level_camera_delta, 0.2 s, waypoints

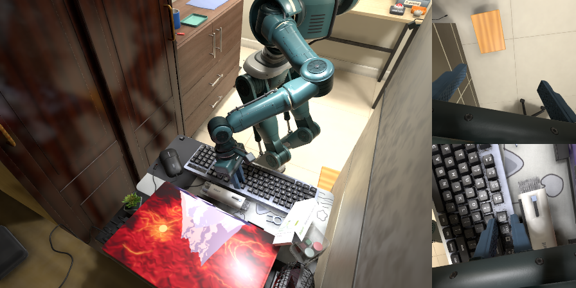R 73 706 505, 30 94 -16, -49 1 -87, 21. L 818 564 992, 0 100 0, 74 0 67, 110. Base. Camera 753, 0 72 69, 100 0 0

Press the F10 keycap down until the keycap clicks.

R500500501500500500501 L500500500
